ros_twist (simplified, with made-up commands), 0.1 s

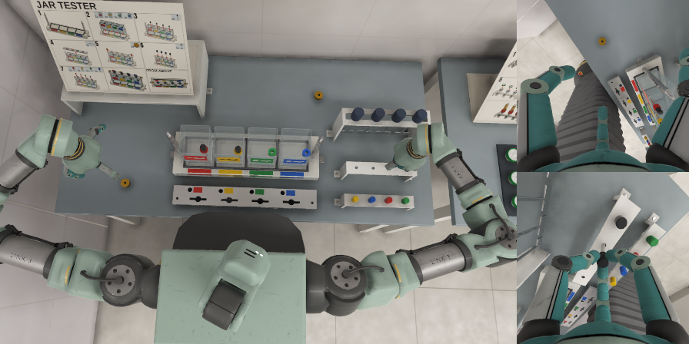R 400 -471 155, 0 0 -100, -100 0 0, 12, tips 0 -14 146, 12 6 147, -13 7 146. L 329 388 300, 0 0 -100, 100 0 0, 124, tips 0 106 132, 45 -26 147, -45 -26 147. Base. Camera 80 -44 1283, 24 0 -97, 3 -100 0

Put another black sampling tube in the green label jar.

right_twist: {linear: {x: -0.001, y: 0.020, z: 0.224}, angular: {x: 0.00, y: 0.00, z: 0.00}}
right_gripper: {position: 0.000}
right_thumb: {thumb_x: 0.000, thumb_y: 0.000, thumb_z: 0.000}
right_index: {index_x: 0.000, index_y: 0.000, index_z: 0.000}
right_middle: {middle_x: 0.000, middle_y: 0.000, middle_z: 0.000}
left_twist: {linear: {x: 0.000, y: 0.000, z: 0.000}, angular: {x: 0.00, y: 0.00, z: 0.00}}
left_gripper: {position: 0.124}
left_thumb: {thumb_x: 0.000, thumb_y: 0.000, thumb_z: 0.000}
left_index: {index_x: 0.000, index_y: 0.000, index_z: 0.000}
left_middle: {middle_x: 0.000, middle_y: 0.000, middle_z: 0.000}
cmd_vel: {linear: {x: 0.000, y: 0.000}, angular: {z: 0.00}}
